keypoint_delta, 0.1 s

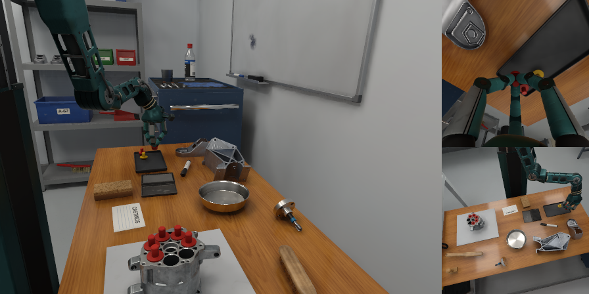R -267 364 1129, 0 100 0, -84 0 -55, 6, tips 0 -10 151, 9 5 152, -11 6 152. Base. Camera 427, 1 31 95, 100 -3 0

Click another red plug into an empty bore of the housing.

R504450487517500508483500491t500524484i468482473m531482473 B500500500
